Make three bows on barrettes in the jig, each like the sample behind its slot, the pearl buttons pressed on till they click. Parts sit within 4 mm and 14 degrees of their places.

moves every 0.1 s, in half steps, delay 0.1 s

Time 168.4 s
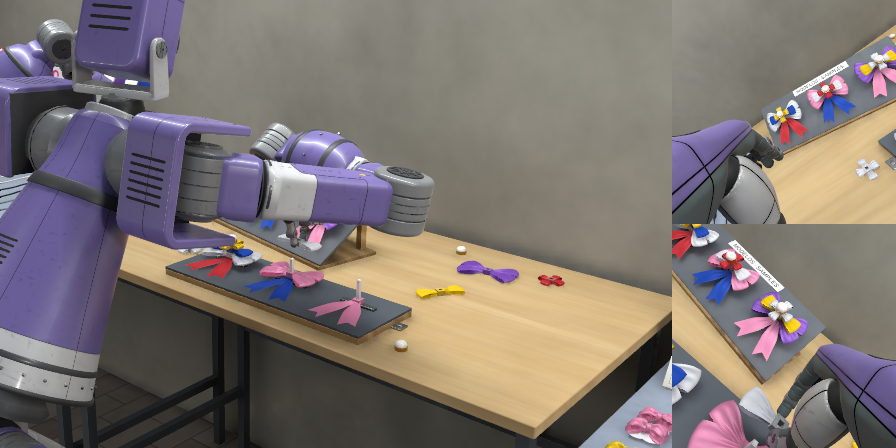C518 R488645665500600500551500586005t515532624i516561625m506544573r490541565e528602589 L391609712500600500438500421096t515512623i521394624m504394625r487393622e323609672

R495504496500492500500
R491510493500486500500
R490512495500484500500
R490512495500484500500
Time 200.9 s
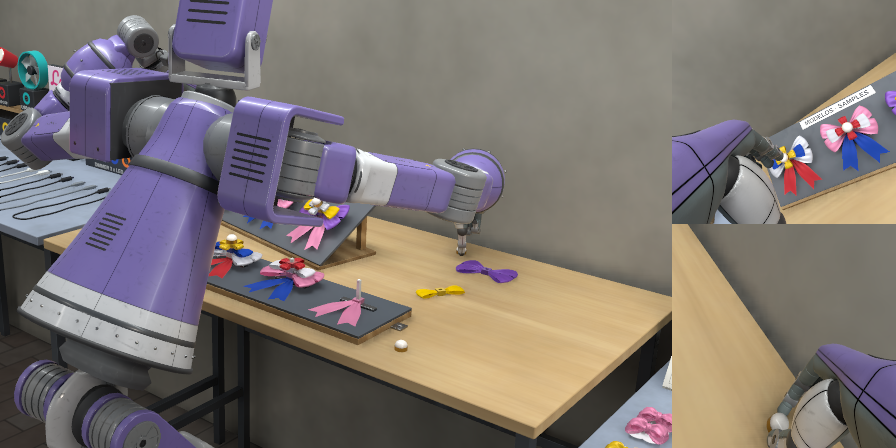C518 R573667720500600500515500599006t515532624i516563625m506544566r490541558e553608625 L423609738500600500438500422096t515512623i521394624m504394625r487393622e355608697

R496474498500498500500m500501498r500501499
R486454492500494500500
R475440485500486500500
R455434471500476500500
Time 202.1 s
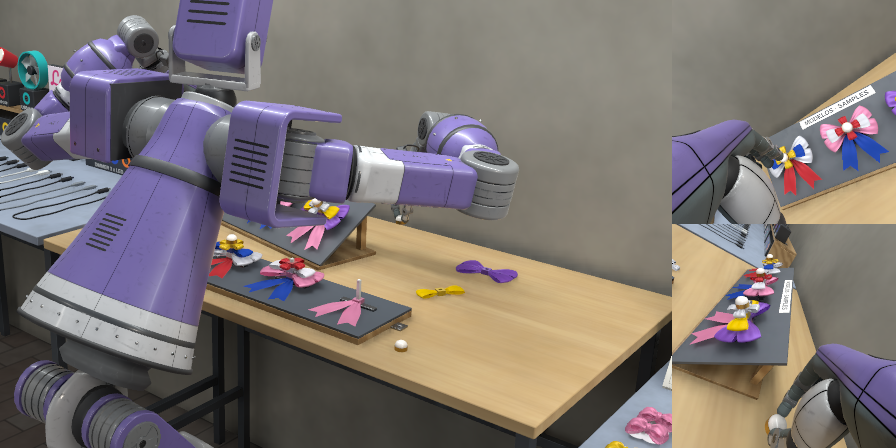C518 R536642697501600500452500588005t515533624i516562625m506545564r490542558e563600605 L423609738500600500438500422096t515512623i521394624m504394625r487393622e355609698

R398488440498450501500
R396492439498448501500e499500503
R397494441498450501500t502505499i501494498e498500508
R398494440499450503500e494506517
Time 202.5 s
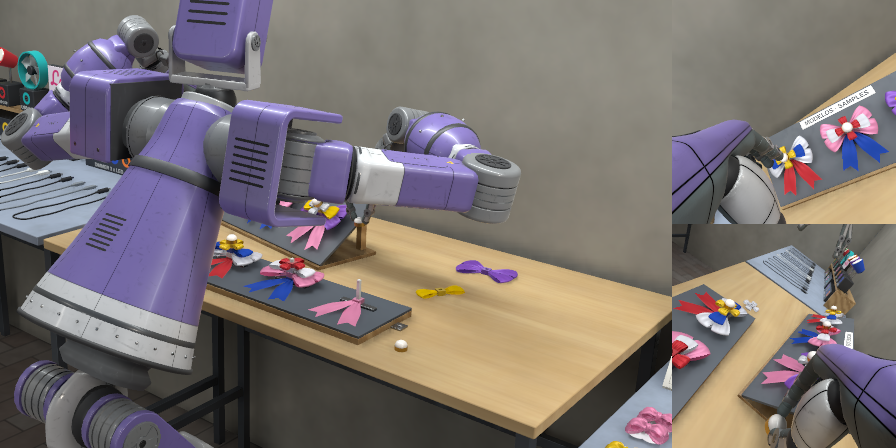C518 R514640684501600501424500565005t515533624i516562625m506545564r490542558e563600603 L423609738500600500438500422096t515512623i521394624m504394625r487393622e355609698

R397496438499448503500e492506526
R400500439498450501500e490506534
R402502442498452501500e487508540
R419510451498460501500
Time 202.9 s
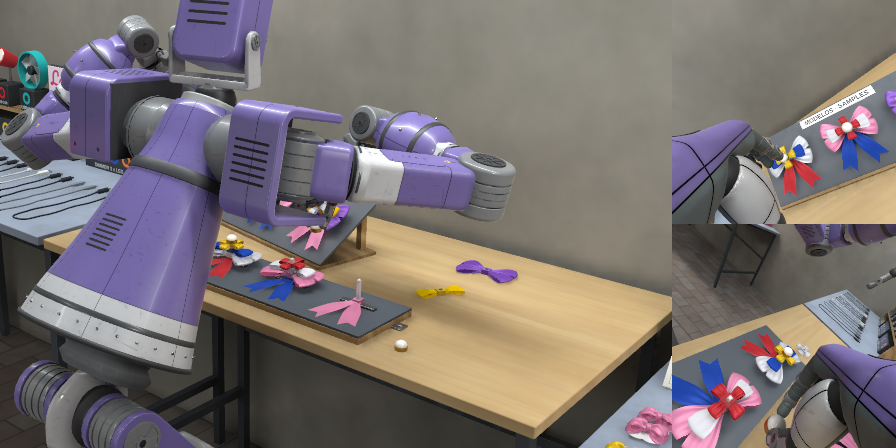C518 R490639670500600501404500529006t516532624i516561625m506545564r490542558e561602610 L423609738500600500438500422096t515512623i521394624m504394625r487393622e355608698

R439516464498470501500
R465522481498484501500
R486524492
R496516498501498502500
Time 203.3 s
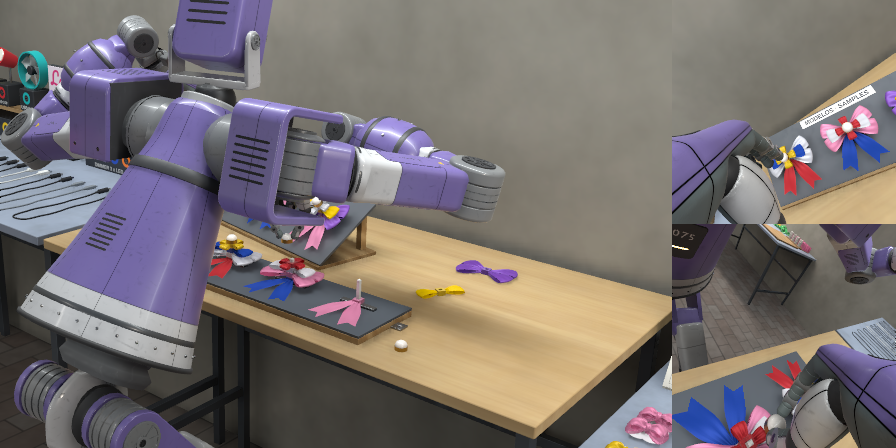C518 R482643665500600500401500515006t516532624i516561625m506545564r490542558e559604615 L423609738500600500438500422096t515512623i521394624m504394625r487393622e355608697

Rt500506499
hold
hold
R507504496
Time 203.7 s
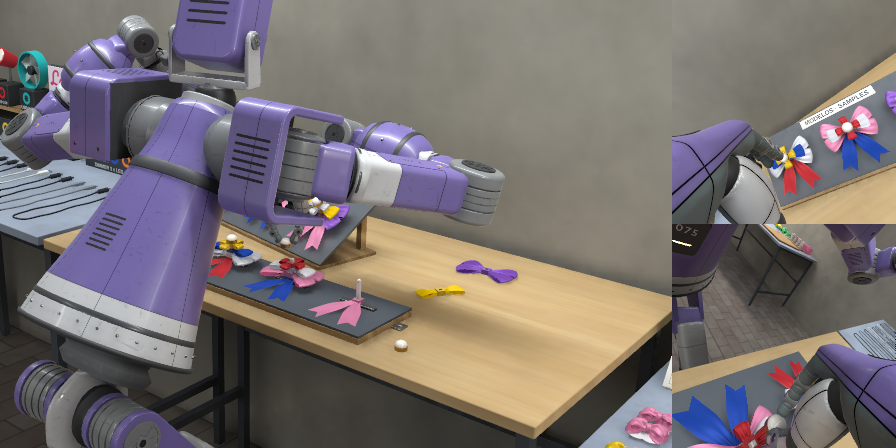C518 R481644665500600500401500514006t516532624i516561625m506545564r490542558e559606614 L423609738500600500438500422096t515512623i521394624m504394625r487393622e355608697

R514510492
R516512488
R513512490
R506512494
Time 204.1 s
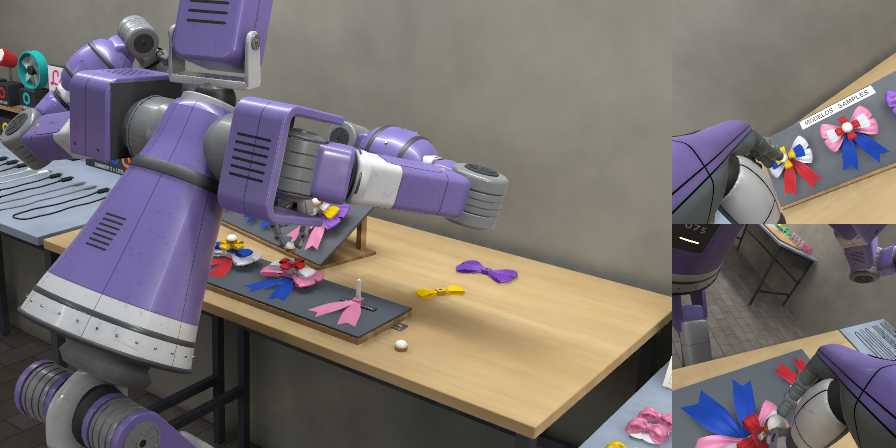C518 R484646663500600500401500514006t516532624i516561625m506545564r490542558e560606611 L423609738500600500438500422096t515512623i521394624m504394625r487393622e355609697

R502512499
R500512500
R500510500
R500510500
